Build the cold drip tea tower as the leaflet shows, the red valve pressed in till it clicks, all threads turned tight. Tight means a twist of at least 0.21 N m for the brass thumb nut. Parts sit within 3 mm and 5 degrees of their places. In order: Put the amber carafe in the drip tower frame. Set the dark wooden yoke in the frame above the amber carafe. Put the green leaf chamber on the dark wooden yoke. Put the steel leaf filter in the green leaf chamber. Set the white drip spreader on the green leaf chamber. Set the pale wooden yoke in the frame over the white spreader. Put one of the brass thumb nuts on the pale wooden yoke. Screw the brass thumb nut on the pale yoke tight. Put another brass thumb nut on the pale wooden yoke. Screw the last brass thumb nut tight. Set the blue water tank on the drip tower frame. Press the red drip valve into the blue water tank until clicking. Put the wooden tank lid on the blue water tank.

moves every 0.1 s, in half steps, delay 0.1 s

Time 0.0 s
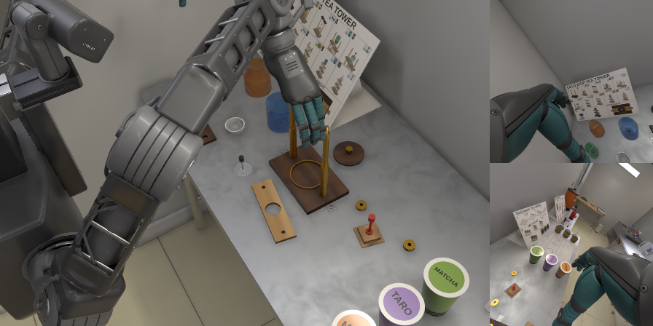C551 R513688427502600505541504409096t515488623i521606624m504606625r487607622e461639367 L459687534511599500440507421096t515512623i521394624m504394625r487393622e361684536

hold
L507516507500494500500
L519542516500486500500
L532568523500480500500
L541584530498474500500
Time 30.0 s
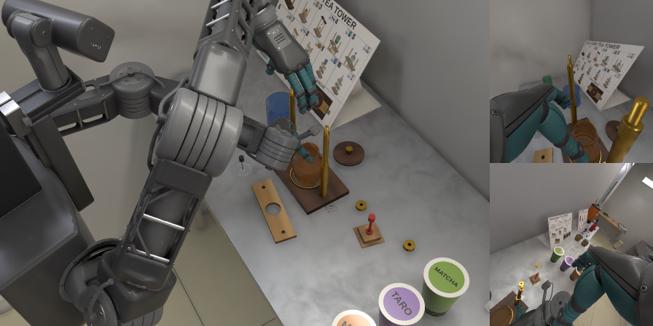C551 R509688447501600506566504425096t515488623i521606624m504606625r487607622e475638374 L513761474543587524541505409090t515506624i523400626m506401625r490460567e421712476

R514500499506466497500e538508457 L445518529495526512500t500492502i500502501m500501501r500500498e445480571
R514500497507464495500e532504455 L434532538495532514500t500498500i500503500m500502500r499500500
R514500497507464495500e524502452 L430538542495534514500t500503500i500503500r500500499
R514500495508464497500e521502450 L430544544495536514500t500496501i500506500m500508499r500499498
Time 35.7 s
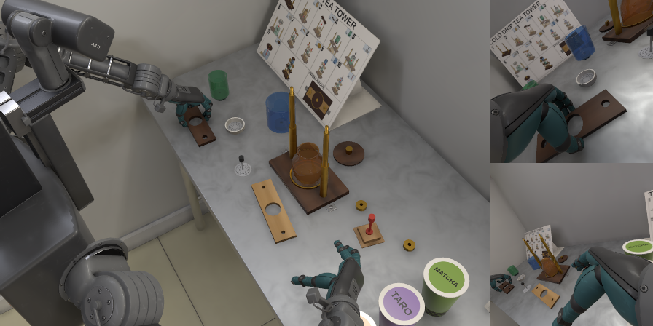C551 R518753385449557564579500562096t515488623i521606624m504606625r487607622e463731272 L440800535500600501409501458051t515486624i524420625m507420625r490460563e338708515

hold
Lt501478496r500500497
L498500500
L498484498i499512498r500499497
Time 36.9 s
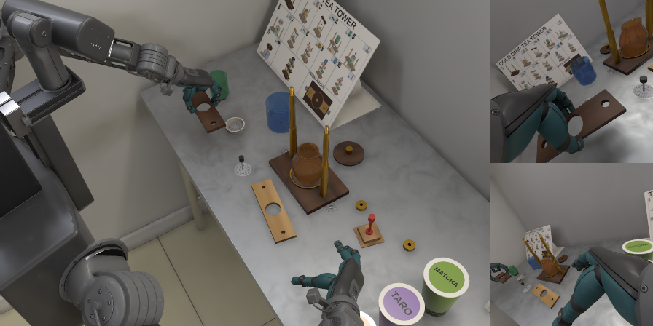C551 R518753385449557564579500562096t515488623i521606624m504606625r487607622e463731272 L453772525500600501410501457051t515487624i524421625m506421625r490458556e344697516

L567424450
L567424452
L565424452
L565422452500498500500e563458490
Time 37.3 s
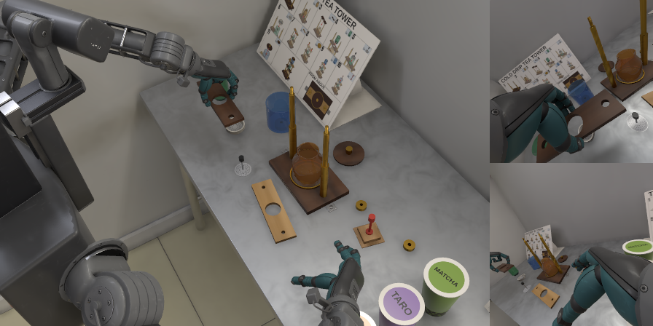C551 R518753385449557564579500562096t515488623i521606624m504606625r487607622e463731272 L465758515500600501410501457051t515487624i524421625m506421625r490457556e354693516

L566422454
L566422454
L566424454
L569424452500498500500
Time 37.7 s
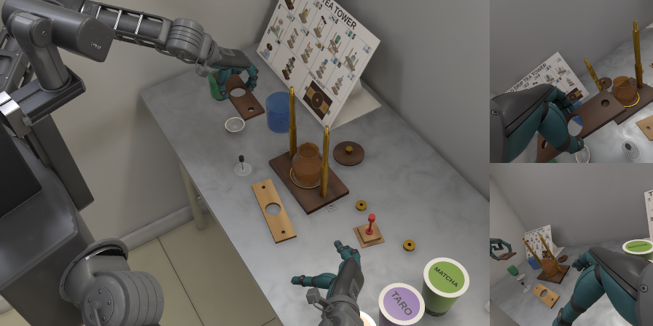C551 R518754385449557564579500562096t515488623i521606624m504606625r487607622e463731272 L481740503500600501410500456051t515487624i524421625m506421625r490457556e371683511

L573430450
L579438449500498498500
L583448447500498498500
L587462444
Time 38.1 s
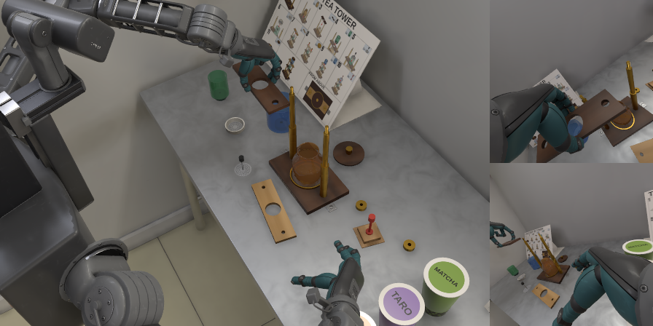C551 R518754385449557564579500562096t515488623i521606624m504606625r487607622e463731272 L494727494500600500411500455051t515487624i524421625m506421625r490457556e383678506

L589476444502496500500e590486438
L585496447e584496437
L574512454
L549530468500498498500
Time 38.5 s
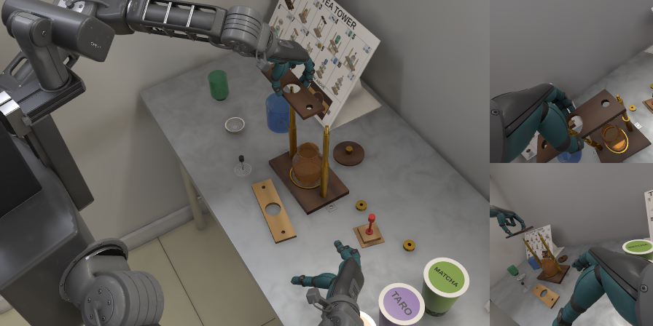C551 R518753385449558564579500562096t515488623i521606624m504606625r487607622e463731272 L514722480500600501412500453051t515487624i524421625m506421625r490457556e406677490

L526534482
L510522495t500477496m500510497r500499500
hold
hold
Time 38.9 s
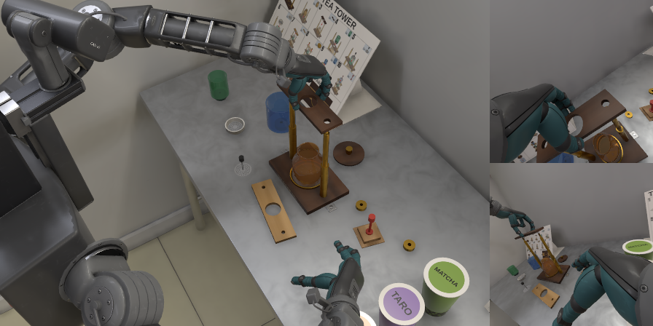C551 R518754385449557564579500562096t515488623i521606624m504606625r487607622e463731272 L520727477500600501412501452051t515487624i524421625m506421625r490457556e409679487

hold
hold
L500504502
L500508502500498500500
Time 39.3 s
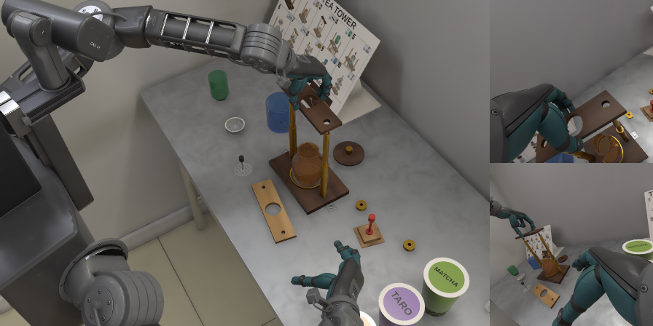C551 R518754385449557564579500562096t515488623i521606624m504606625r487607622e463731272 L520727477501600501412501452051t514487624i524421625m506421625r490456556e409679488

L500512502
L500512500t503477496m500511498
L500512500
L500510500
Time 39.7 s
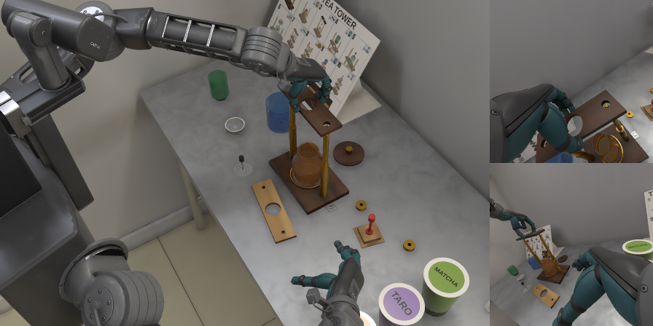C551 R518753385449557564579500562096t515488623i521606624m504606625r487607622e463731272 L520730477501600501413501451051t514487624i524421625m506421625r490456556e409680488

L500510500
L500512500
L500512500
L500512500
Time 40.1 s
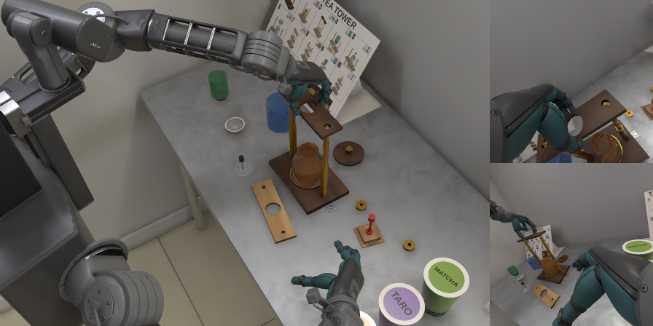C551 R518754385449557564579500562096t515488623i521606624m504606625r487607622e463731272 L520732477501600501413501451051t515487624i524421625m506421625r490456556e409681488

L500512500
L500512500
L500508502
L502506502
